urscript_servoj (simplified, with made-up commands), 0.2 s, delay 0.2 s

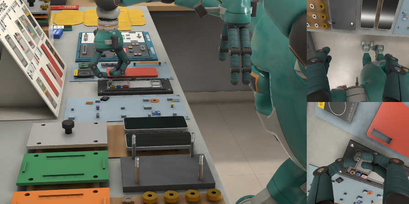R joints 109 74 -69 101 96 -92 -155, 533 -233 17, 0 0 -100, -88 -48 0, 13, tips 0 -15 129, 12 14 131, -12 14 131. L joints 134 93 -52 134 -44 106 -8, 293 228 200, 0 0 -100, 0 -100 0, 126, tips 0 75 145, 12 -74 147, -12 -74 147. Torso joints 338. Base. Camera 561 1205 526, -10 -92 -38, -99 11 1
right: servoj([1.9090, 1.2852, -1.1994, 1.7693, 1.6803, -1.6019, -2.7053])
right: rq_move(229)
right: set_thumb([0.000, -0.015, 0.129])
right: set_index([0.012, 0.014, 0.131])
right: set_middle([-0.012, 0.014, 0.131])
left: servoj([2.3331, 1.6299, -0.9085, 2.3474, -0.7635, 1.8571, -0.1382])
left: rq_move(0)
left: set_thumb([0.000, 0.075, 0.145])
left: set_index([0.012, -0.074, 0.147])
left: set_middle([-0.012, -0.074, 0.147])
set_torso([0.338])
set_base([0.000, 0.000, 0.0000])

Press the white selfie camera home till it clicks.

right: servoj([1.8877, 1.2845, -1.2033, 1.7733, 1.6641, -1.5829, -2.7255])
right: rq_move(228)
right: set_thumb([0.000, -0.016, 0.130])
right: set_middle([-0.012, 0.015, 0.130])
